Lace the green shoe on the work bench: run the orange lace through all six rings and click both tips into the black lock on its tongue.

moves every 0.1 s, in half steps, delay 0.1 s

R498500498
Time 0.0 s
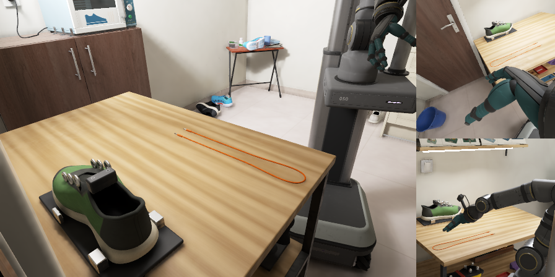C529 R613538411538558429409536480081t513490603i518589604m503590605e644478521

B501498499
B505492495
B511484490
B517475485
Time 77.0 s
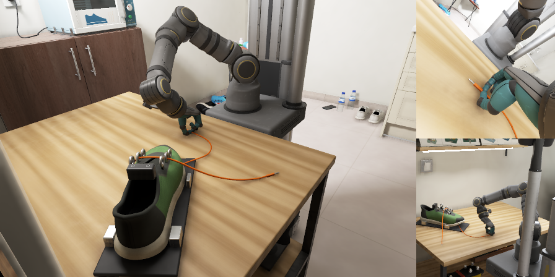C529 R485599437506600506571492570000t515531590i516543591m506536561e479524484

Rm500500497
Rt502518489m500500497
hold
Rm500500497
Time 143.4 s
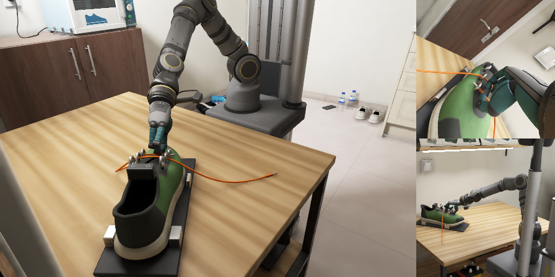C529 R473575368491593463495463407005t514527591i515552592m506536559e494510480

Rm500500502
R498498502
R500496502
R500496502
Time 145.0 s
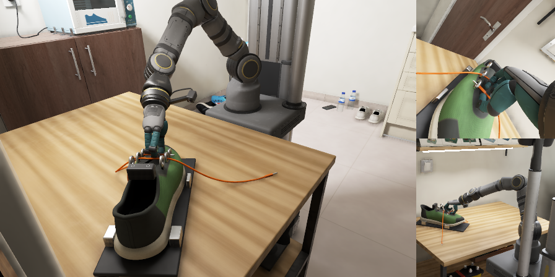C529 R472577367501595469492469405005t514527591i515552592m506536562e494511476

Rt500503500i500497500
Rt501505500i501495500
Ri501495500
Rt500503500i500495500
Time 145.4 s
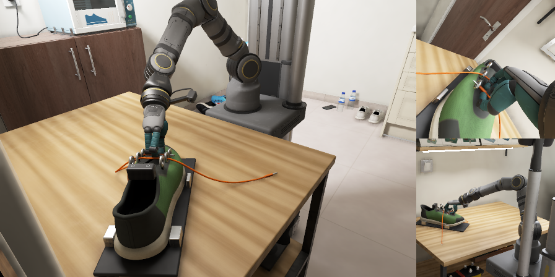C529 R472577367501595468492469405000t515530591i515549592m506536562e494511476

Rt500503500i501495500
Rt500498500i500499500
Rt500502498i500497498
Rt501505497i501494497m500500498
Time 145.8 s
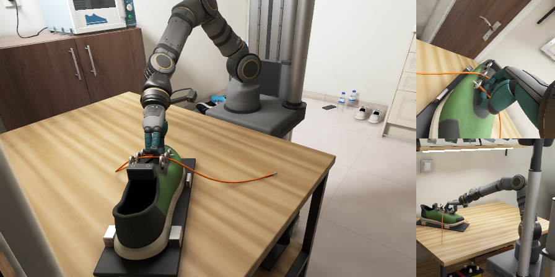C529 R472577367501595468492469405000t515530591i516546592m506536562e494511476

Ri501494497m500500497
hold
Rm500500497
hold
Rt500505498i501495497m500500497
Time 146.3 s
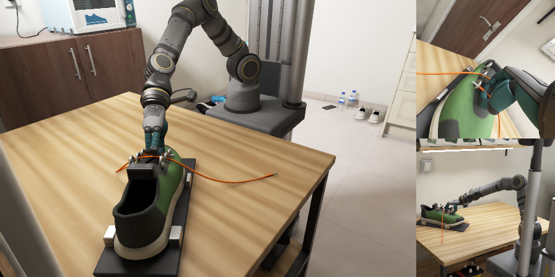C529 R472577367501595468492469405000t515531590i516545592m506536558e494511476

hold
R498500500
R494498503494496497500m500500497
R490494505489494495500
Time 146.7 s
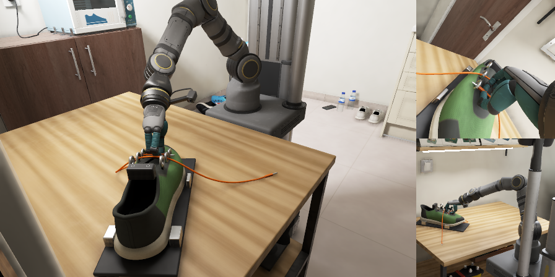C529 R472577367501595468492469405000t514531590i516545592m506536556e494511476

R490492505487494493500
R500494502492496497500
R508498499m500501499
R512500499
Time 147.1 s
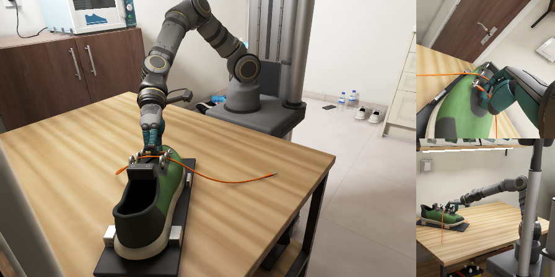C529 R471576367505593463494463407000t514531590i516545592m506536553e489514479

R514500499
R514500501
R514500501
R510500501
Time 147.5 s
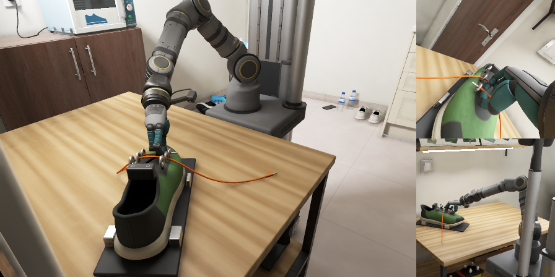C529 R474576367505593462494463407000t514531590i516545592m506537553e489514480

R506500499
hold
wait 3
Rt501503498i501498498m500500503
Rt501498500i500504500m499500506
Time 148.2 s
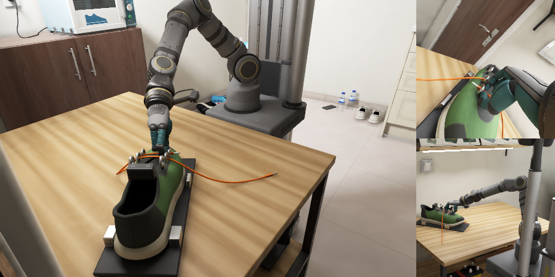C529 R475576367505593463494463407000t514531590i516545592m506537553e490513480

Rt500496500i499507500m499500507
Rt500495500i499507500
Rm500500504
Ri500501500
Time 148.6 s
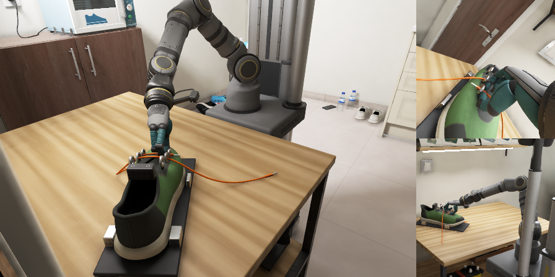C529 R475576367505593463494463407004t515528590i515552591m505537560e490513480

hold
R498498500m500500501
R498492502
R499484506
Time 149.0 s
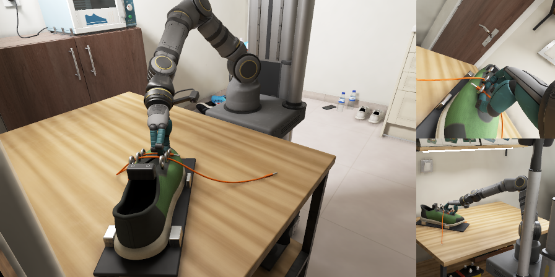C529 R475576367505593463494463407006t515526590i515552591m505537562e490513480

R501478510498500504500
R505476512499500512500
R513478509500498522500
R521484506501498528500
